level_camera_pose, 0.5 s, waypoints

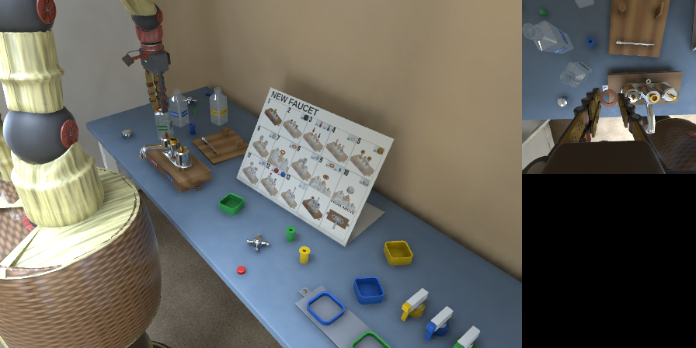R -324 628 1250, 0 100 0, 62 0 -79, 33. Base. Camera 809, 0 59 81, 100 0 0
R419657562500600500562500421033 B500500500

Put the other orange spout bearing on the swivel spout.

R431663538500600499562499421024
